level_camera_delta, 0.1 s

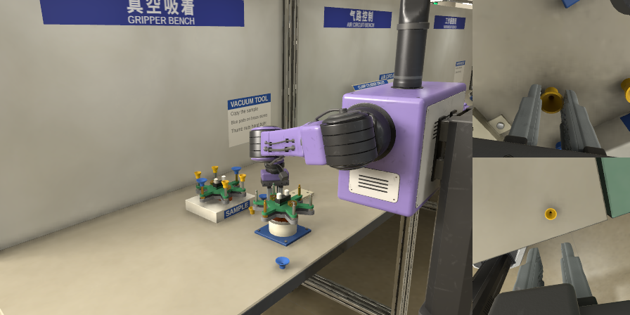R 646 389 1475, 0 100 0, 81 0 58, 24. L 124 559 1288, 0 100 0, -100 0 -7, 25. Base. Camera 585, -1 29 96, 100 3 0

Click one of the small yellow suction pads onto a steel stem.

L499456495500500500475 B500500500
